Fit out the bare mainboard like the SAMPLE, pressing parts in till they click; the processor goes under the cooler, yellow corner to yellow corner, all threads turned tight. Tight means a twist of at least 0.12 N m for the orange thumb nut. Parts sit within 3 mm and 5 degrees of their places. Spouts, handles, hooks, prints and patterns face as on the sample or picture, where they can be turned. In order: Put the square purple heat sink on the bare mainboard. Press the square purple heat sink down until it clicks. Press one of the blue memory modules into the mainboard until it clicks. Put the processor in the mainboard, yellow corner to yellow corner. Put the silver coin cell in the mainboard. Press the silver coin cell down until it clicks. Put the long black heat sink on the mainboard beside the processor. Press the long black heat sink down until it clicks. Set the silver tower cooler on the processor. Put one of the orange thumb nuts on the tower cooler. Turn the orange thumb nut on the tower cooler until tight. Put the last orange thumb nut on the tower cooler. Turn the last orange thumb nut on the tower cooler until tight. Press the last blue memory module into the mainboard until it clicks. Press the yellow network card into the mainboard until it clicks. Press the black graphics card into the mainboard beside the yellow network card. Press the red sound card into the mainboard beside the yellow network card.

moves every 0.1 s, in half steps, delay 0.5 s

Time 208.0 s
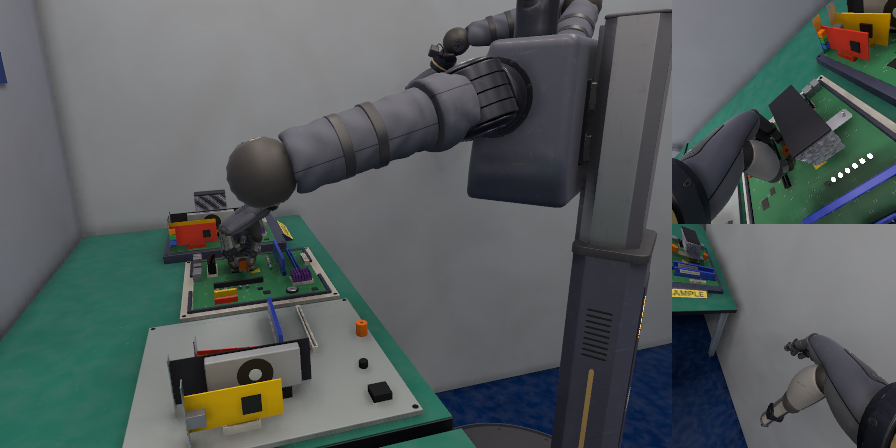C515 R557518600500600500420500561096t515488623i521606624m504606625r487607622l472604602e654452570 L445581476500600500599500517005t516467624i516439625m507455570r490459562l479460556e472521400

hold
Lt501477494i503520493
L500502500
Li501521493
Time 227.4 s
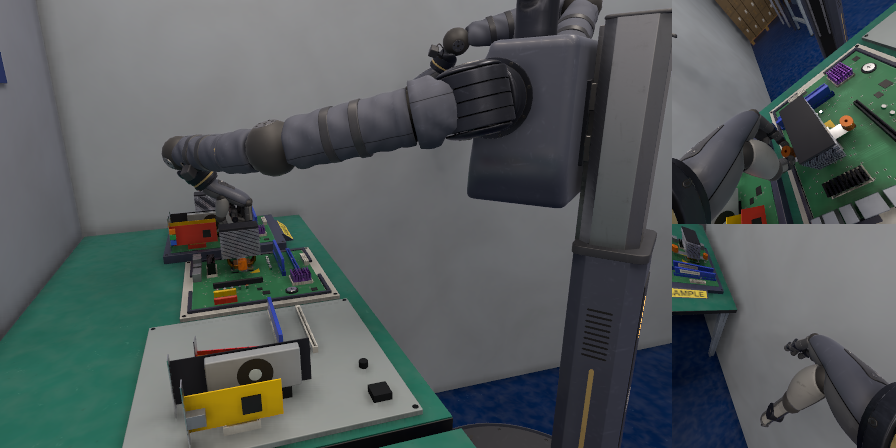C515 R557518600500600500420500561096t515488623i521606624m504606625r487607622l472604602e654452570 L438576502499600500403499474004t515467624i515440626m507455563r490457556l478458551e469519447

hold
hold
Lt502489497i502510497
Lt501496499i501504499
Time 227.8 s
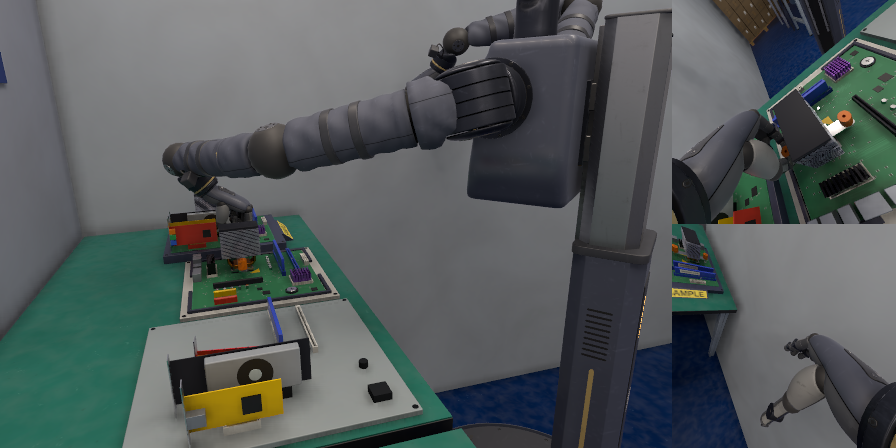C515 R557518600500600500420500561096t515488623i521606624m504606625r487607622l472604602e654452570 L438579502500600501403500475004t515467624i515440626m507455563r490457556l478458551e470521449

Lt500501500i500499500
Lt500502500i499498500
Lt500503500i499497500
Lt500504500i499496500
Li500497500
Lm500502503r500502503l501502502
Lm500503505r500501503l500501503
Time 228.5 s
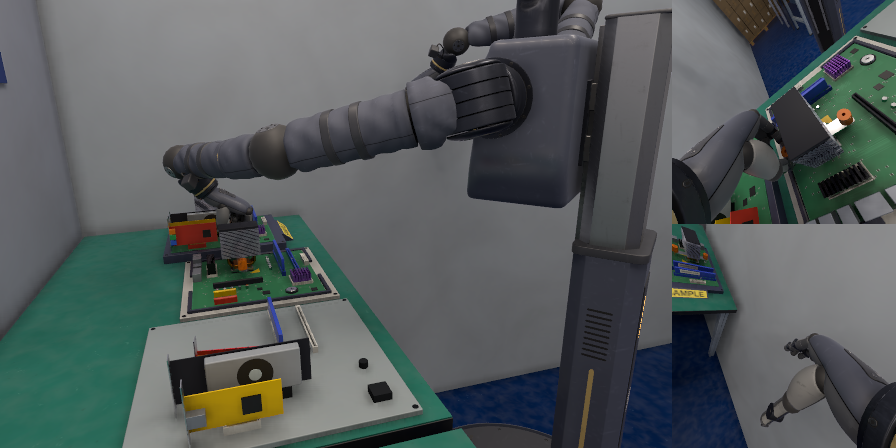C515 R558518601500600500420500561096t515488623i521606624m504606625r487607622l472604602e654452570 L438580502499600501403500475007t515468625i516438626m507455563r490457556l478458551e470521449

Lm499501507r500502506l501502505
Lr500501505l500501503
L500502502m500500503r500500504
L502502502m500500502r500500502l500500502
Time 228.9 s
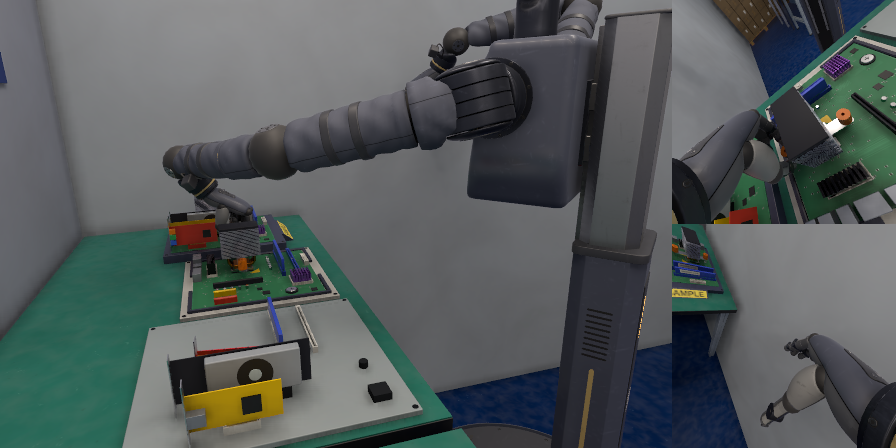C515 R557518600500600500420500561096t515488623i521606624m504606625r487607622l472604602e654452570 L438580502499600501403500475012t515472625i515434626m507455563r490457556l478458551e470521449

L502502502m500500502r500500502
Lm500500502
Lm500499502r500500502l501500502
hold
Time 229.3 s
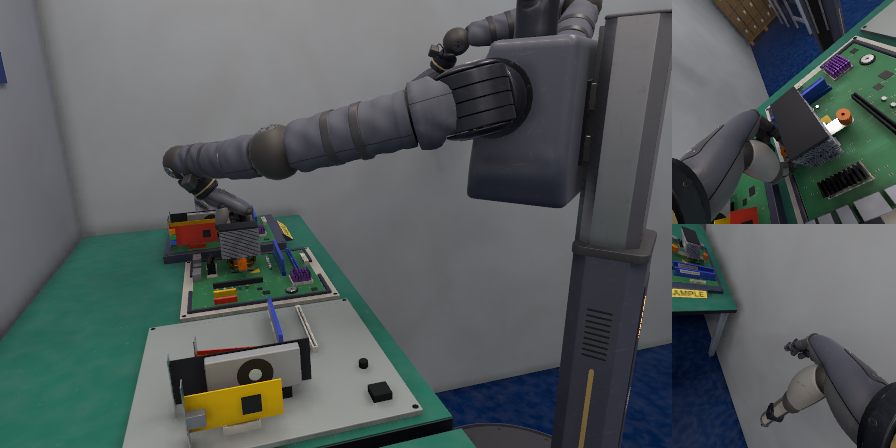C515 R557518600500600500420500561096t515488623i521606624m504606625r487607622l472604602e654452570 L438580502499600501403500475012t515472625i515433626m506457570r490460563l478460556e470521449

Lt500495500i500506500m500499501
Li500507500
Lt500495500i501507500m500500501
Lt500500499i501507500
Lt500496499i501506498r500500499
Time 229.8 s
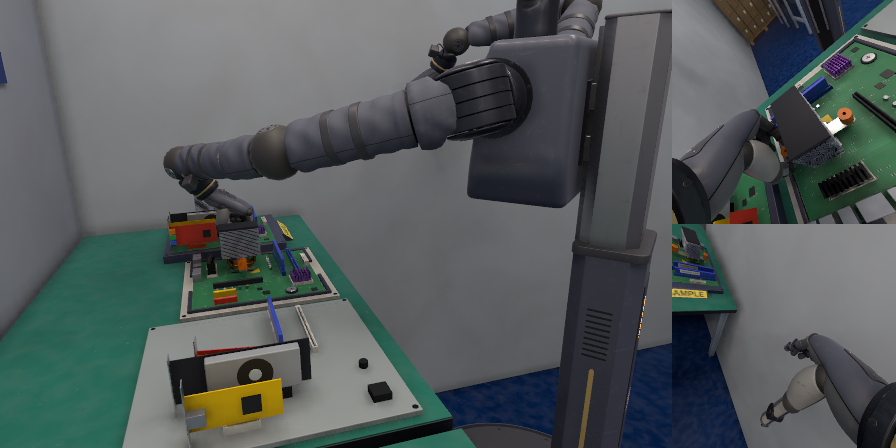C515 R557518600500600500420500561096t515488623i521606624m504606625r487607622l472604602e654452570 L438581503499600501403500475012t515472625i515433626m506457573r490459566l479461559e471521450

Lt501489497i502512496m500500497r500500497l500500498
Lt502482495i503517493
Lt502481494i503517493m500500497r500500497l501500497
Li503518493m500500497r500500497
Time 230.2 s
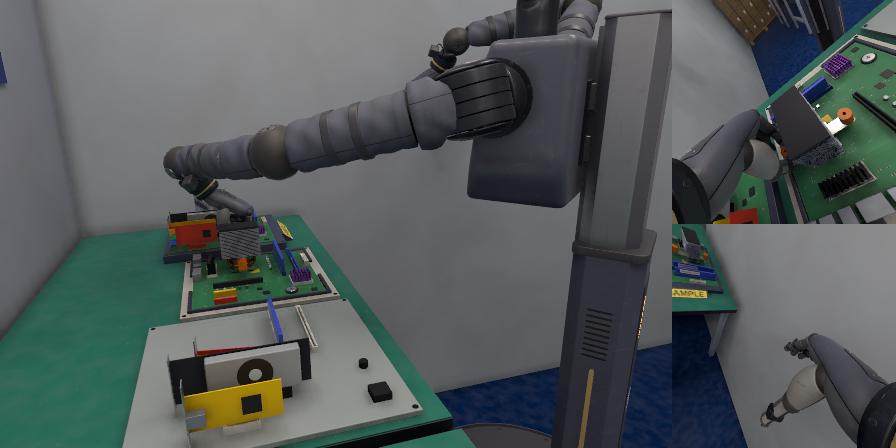C515 R557518600500600500420500561096t515488623i521606624m504606625r487607622l472604602e654452570 L438581503499600501403500475006t515469625i516439626m506457574r490459566l479461559e471521450

Lm500500497r500500497l501499498
Lm500500497r500500497l500500498
Lm500500497r500500497l500500498
hold
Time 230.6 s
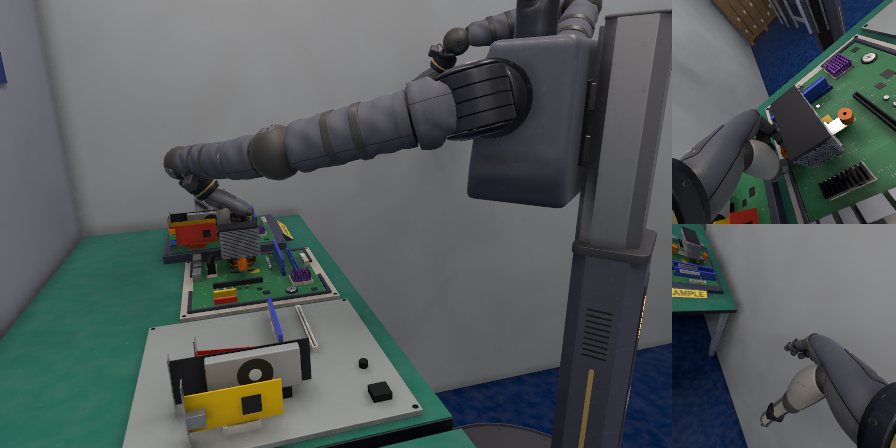C515 R557518601500600500420500561096t515488623i521606624m504606625r487607622l472604602e654452570 L438581503499600501403500475004t515468624i516441626m506457572r490459564l479461557e471522450

Lm500500497r500499497l500499498
hold
Lm500500497l500499498
hold
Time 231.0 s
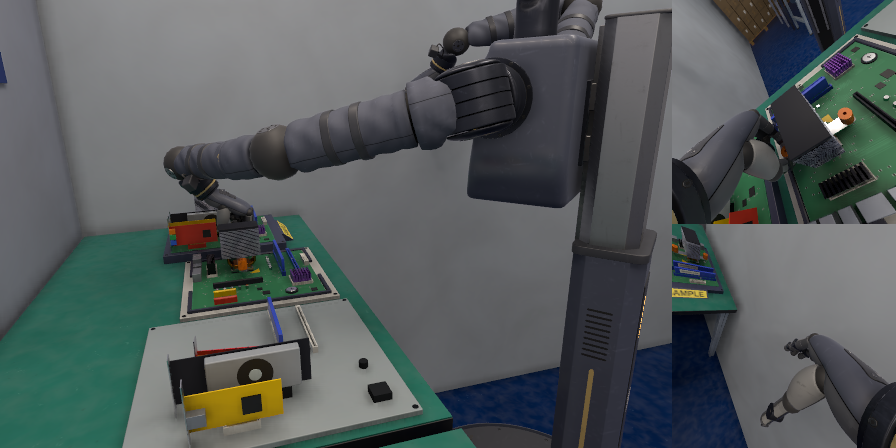C515 R557518601500600500420500561096t515488623i521606624m504606625r487607622l472604602e654452570 L438581503499600501403500475004t515468624i517441626m507456568r490460560l479460554e471522450

Lm500499498r500499499l500499499
hold
hold
hold
hold
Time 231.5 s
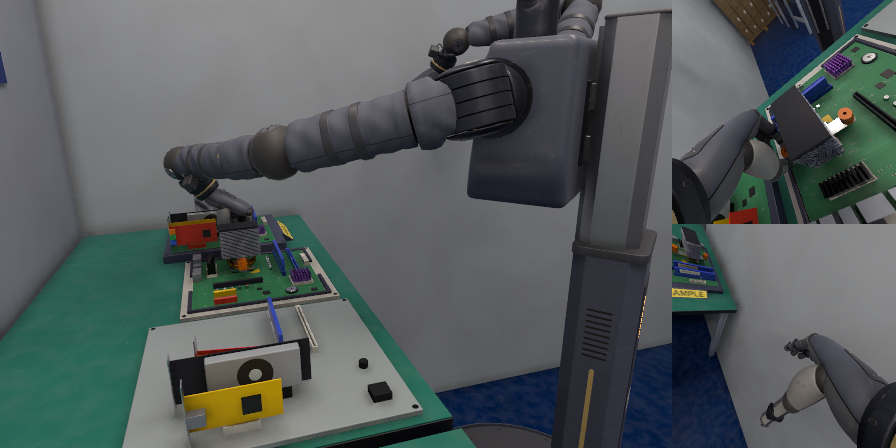C515 R557518601500600500420500561096t515488623i521606624m504606625r487607622l472604602e654452570 L438581503499600501403500475004t515468624i517441626m507456564r490459557l478459552e471521450

hold
Lt501491497i501509497m500500501r500500501l500500501
Lt500504500i500496500m500500502r500501502
Lt500505500i500495500m500500503r500501503l500501502
Lt501504500i499496500
Lt502502500m500500502r500500502l501501502
Lm500500502
Lt502498500i500502500r500500502
Lt501492499i501508499m500500502l500500501
Lt501484496i502517496
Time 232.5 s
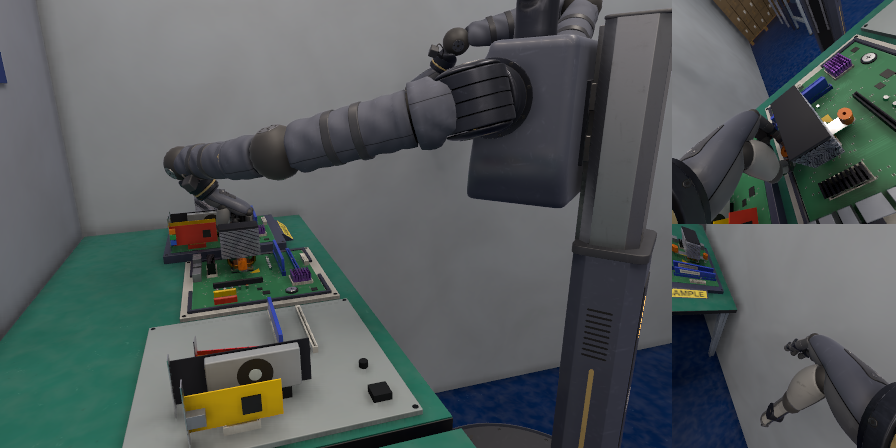C515 R557518601500600500420500561096t515488623i521606624m504606625r487607622l472604602e654452570 L438581503499600501403500475009t515470624i517438626m507455565r490459558l478458552e471521450

Lt500480495i503521494l500500501
Lt496482494i503520493r500500501
Lt496482494
Lt497481494i503520492m500500501
Lt499480494
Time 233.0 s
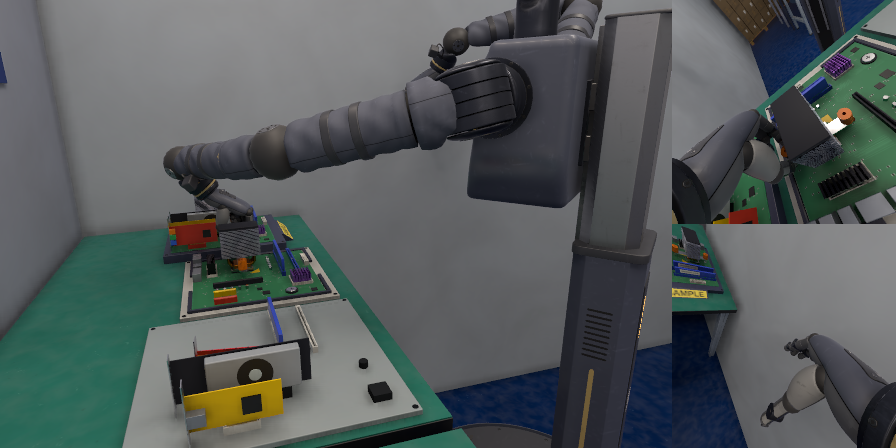C515 R557518600500600500420500561096t515488623i521606624m504606625r487607622l472604602e654452570 L438581503499600501403500475008t518470624i516438626m507456567r490459561l479459554e471521450

Lt500479494i504521492
L500500504t501478494
Lt502478494
L500500500i495520492l500500501
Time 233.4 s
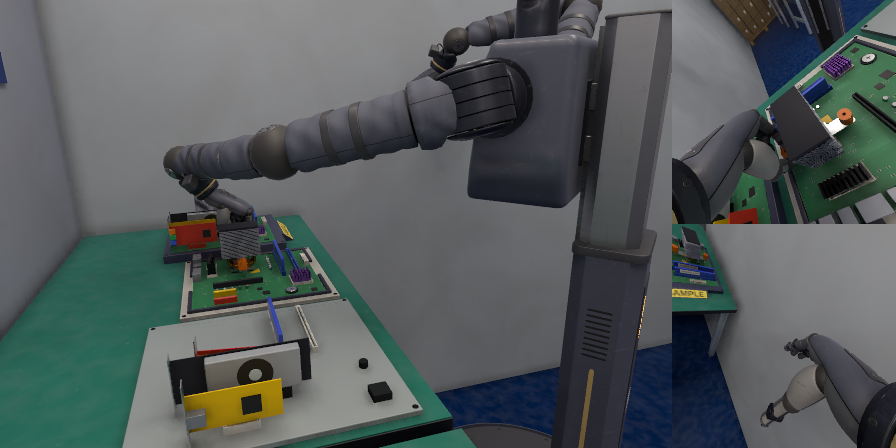C515 R558518600500600500420500561096t515488623i521606624m504606625r487607622l472604602e654452570 L438581502499600500403500475004t515467624i516441626m507455568r490459562l478459555e471521449

Lt507480495i493520492
Lt498500500i499500500
Lt497503501i501497500
Lt497504501i502497500
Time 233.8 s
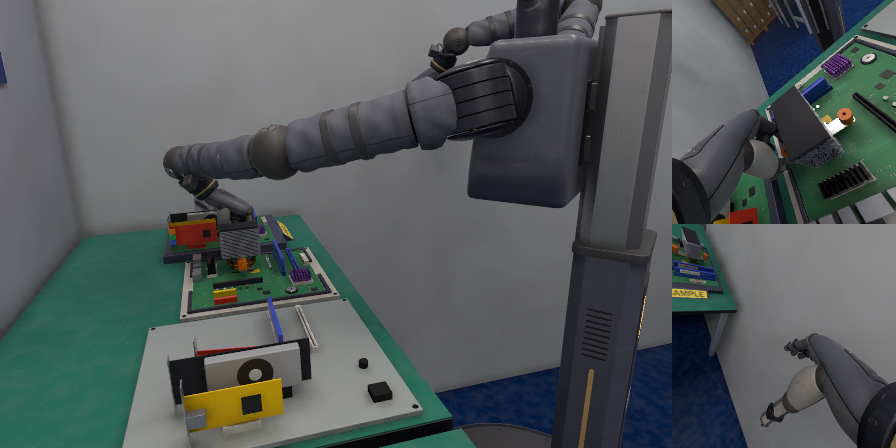C515 R557518600500600500420500561096t515488623i521606624m504606625r487607622l472604602e654452570 L438581503499600501403500475001t509465624i525443626m507455569r490459562l478459555e471521450

Lt501505500i499495500
Lt507507500i493493500
Lt513507500i488494500
Lt513505500i489496500
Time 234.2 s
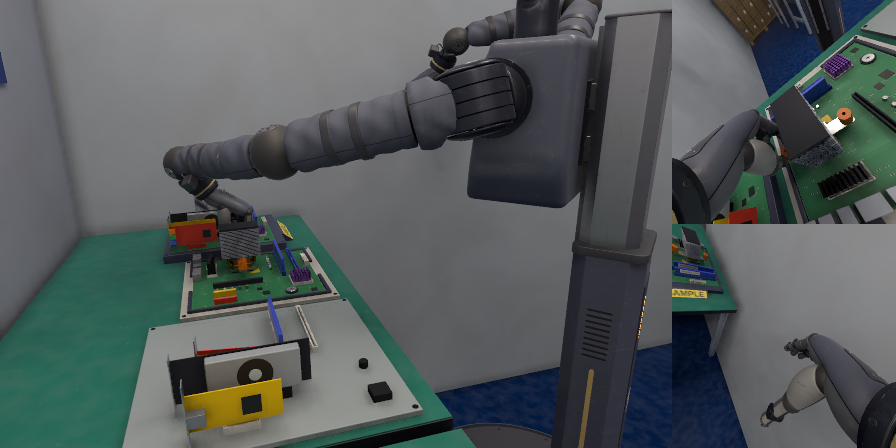C515 R557518600500600500420500561096t515488623i521606624m504606625r487607622l472604602e654452570 L438581502499600500403500475000t504461624i527446626m507455569r490459562l478459556e471521450

Lt508498499i494503499
Lt503488497i499513497
Lt501480495i503520495
Lt497481495i504521494
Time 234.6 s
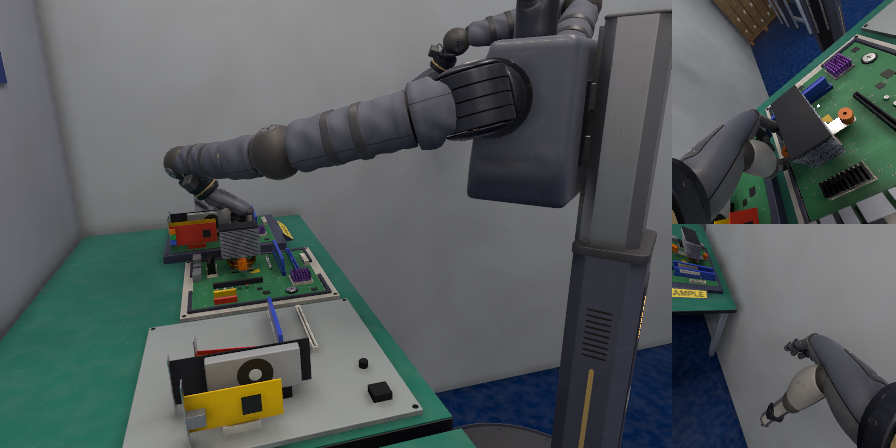C515 R557518601500600500420500561096t515488623i521606624m504606625r487607622l472604602e654452570 L438581503499600501403500475004t505467624i526440626m507455569r490459562l478459556e471521450

Lt497481494
Lt498481494i502520492
Lt501480493
Lt503479493i502520491
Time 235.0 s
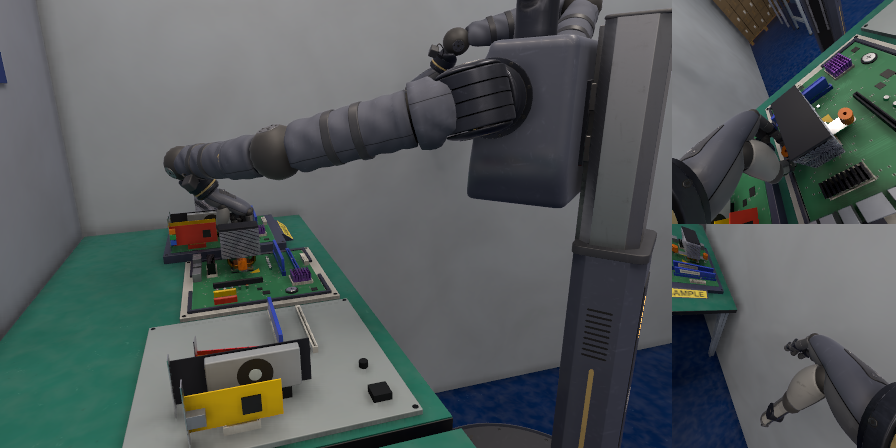C515 R557518601500600500420500561096t515488623i521606624m504606625r487607622l472604602e654452570 L438581503499600501403500475006t517469624i515439625m507455569r490459562l478459556e471521450

Lt504478494i504520492
Lt504478494
Lt506479495i497520492
Li495520492
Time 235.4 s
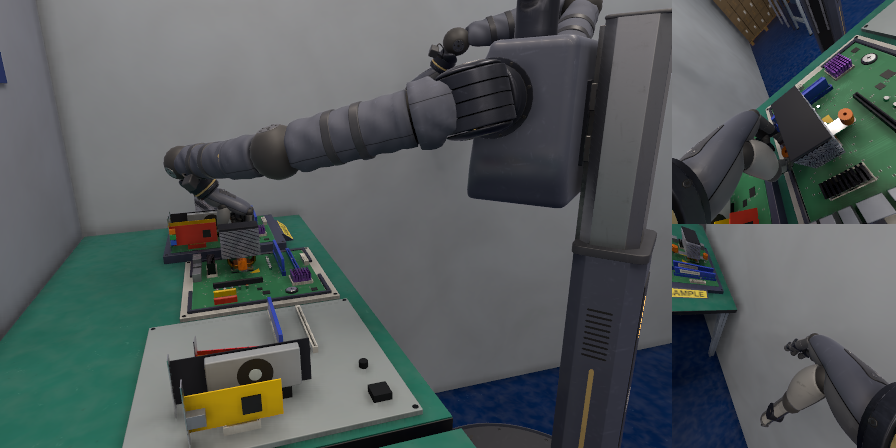C515 R558518600500600500420500561096t515488623i521606624m504606625r487607622l472604602e654452570 L438581503500600500403500475004t511467624i518441626m507455569r490459562l478459556e471521450

Lt499499501i503503500
Lt498500500i510503499
L500502504t496501500i509501499
Lt499502499i503498499
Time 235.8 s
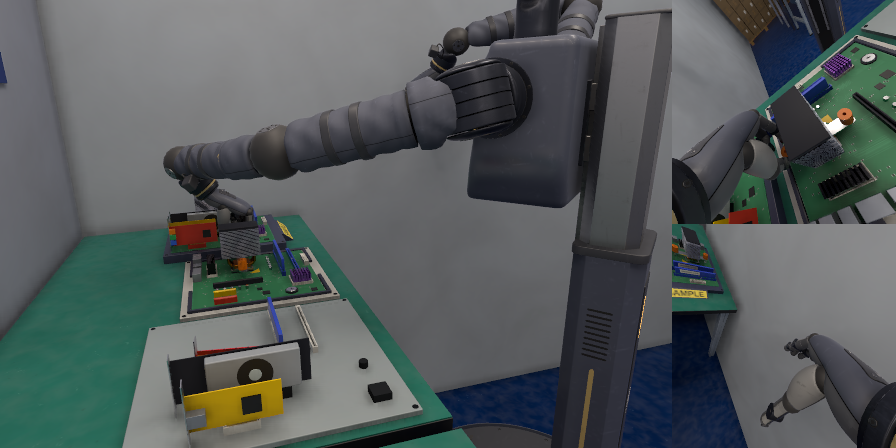C515 R557518601500600500420500561096t515488623i521606624m504606625r487607622l472604602e654452570 L438581502500600500403500475000t507463623i525444626m507455569r490459562l478459556e471521450

L500500498t504506500i496495500
Lt511507500i490493500
Lt514506500i488495500
Lt510501500i491500500
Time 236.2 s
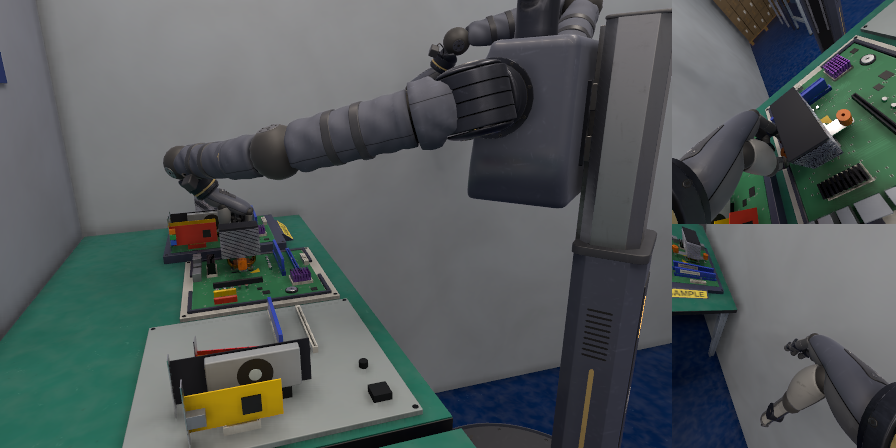C515 R558518600500600500420500561096t515488623i521606624m504606625r487607622l472604602e654452570 L438581503499600501403500475000t504464625i526443627m507455569r490459562l478459556e471521450

Lt505492498i497509498
Lt502482496i502518496
Lt501480494i504521494
Lt496482494i503520493
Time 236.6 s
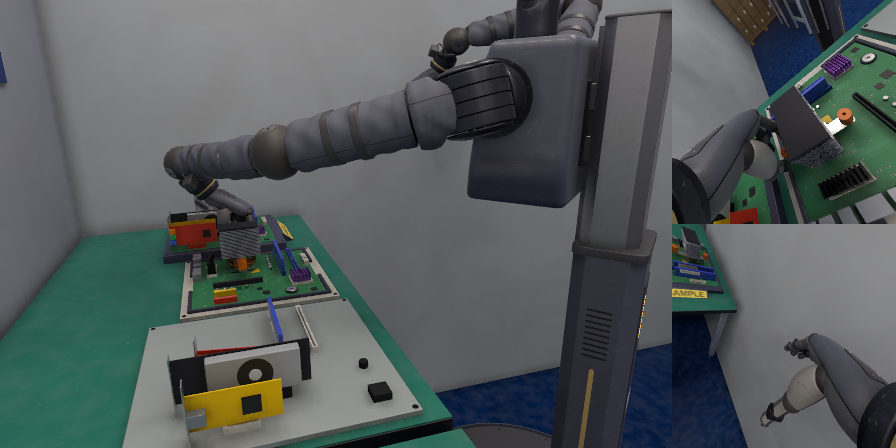C515 R558518600500600500420500561096t515488623i521606624m504606625r487607622l472604602e654452570 L438581503499600501403500475007t507469624i524438626m507455569r490459562l478459556e471521450

Lt496481494
Lt498480494i503520492
Lt500479494
Lt501478494
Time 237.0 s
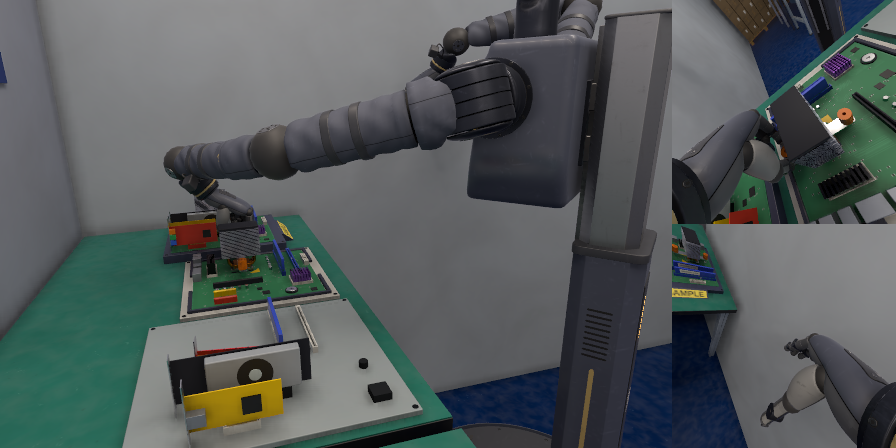C515 R557518601500600500420500561096t515488623i521606624m504606625r487607622l472604602e654452570 L438581503499600501403500475005t517468624i516440626m507455569r490459562l478459556e471521450

Li499520492
Lt505479494i498520492
hold
Lt507479495
